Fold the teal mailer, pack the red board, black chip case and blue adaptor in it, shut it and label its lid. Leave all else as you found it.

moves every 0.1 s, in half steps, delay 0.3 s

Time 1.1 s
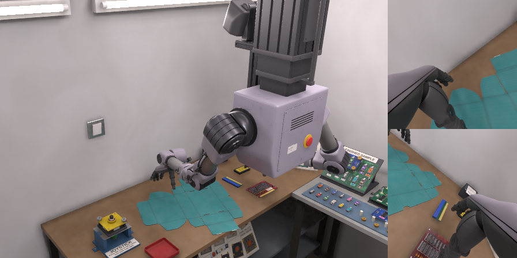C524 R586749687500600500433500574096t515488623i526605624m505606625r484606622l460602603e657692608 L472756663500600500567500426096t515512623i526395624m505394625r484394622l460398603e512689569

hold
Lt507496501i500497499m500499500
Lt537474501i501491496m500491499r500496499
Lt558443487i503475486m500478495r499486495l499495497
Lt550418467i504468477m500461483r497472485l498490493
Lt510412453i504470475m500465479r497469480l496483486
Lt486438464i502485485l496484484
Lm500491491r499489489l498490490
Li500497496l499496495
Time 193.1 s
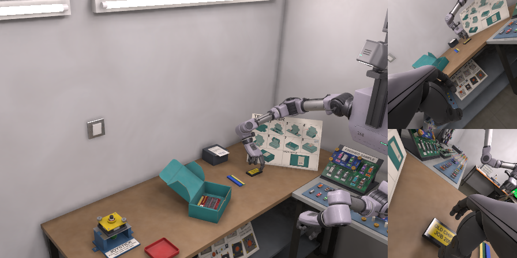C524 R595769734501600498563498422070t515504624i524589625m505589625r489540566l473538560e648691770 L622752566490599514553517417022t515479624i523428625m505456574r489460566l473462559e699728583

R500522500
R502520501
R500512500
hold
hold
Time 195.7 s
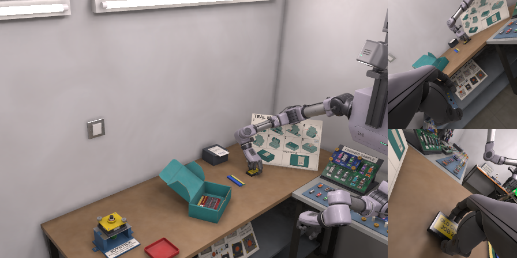C524 R594777734501600498563498422046t515516624i523577626m505577625r489540564l473538558e649702765 L622752566490599514553517417022t515479624i523428625m505456574r489460566l473462559e699728583

Rr500500497l500500498
hold
Rt502518497i499491499r500501497l500501498
hold
R500492500
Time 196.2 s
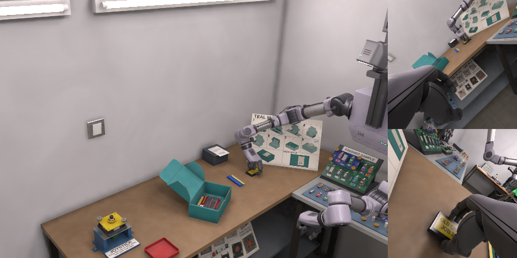C524 R594777734501600498563498422045t515516624i523576625m505576626r489540559l473538554e649702765 L622752566490599514553517417022t515479624i523428625m505456574r489460566l473462559e699728583

R500482500r500501499l500501498
R489470487500508500500
R469458461500522500500
R452456441500532500500
R443460432500536500500
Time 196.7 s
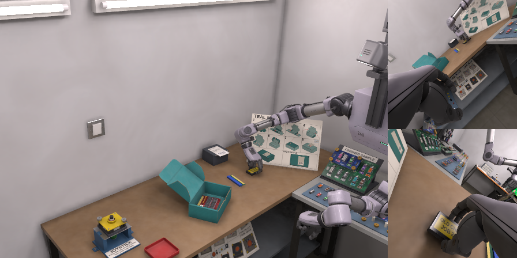C524 R594776734501600498563498422045t515516624i523576626m505576626r488541557l473539552e649700766 L622752566490599514553517417022t515479624i523428625m505456574r489460566l473462559e699728583

R443468429500538500500
R444472430500536500500
R441474428500536500500
R441476428499536502500
R443476429499536502500
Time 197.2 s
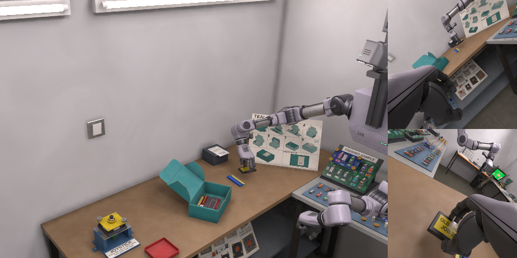C524 R580764717501600499535498406045t515516624i523576626m505576626r488542556l472539551e645702762 L622752566490599514553517417022t515479624i523428625m505456574r489460566l473462559e699728583

R443478432499536502500
R442478431500538500500
R440478425500538500500
R440480425499536502500
R441482428501536503500
